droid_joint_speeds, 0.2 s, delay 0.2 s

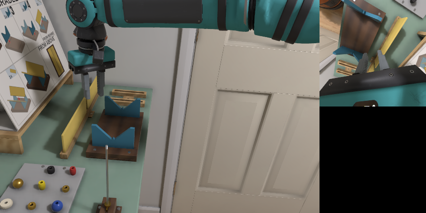R joints 27 17 81 0 82 32, 745 -357 930, -1 0 -100, 86 52 -1, 29. Camera 645 333 1283, -11 -87 -49, -99 8 8

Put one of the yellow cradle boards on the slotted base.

[-0.10, 0.07, -0.10, -0.02, 0.06, 0.81, 0.74]
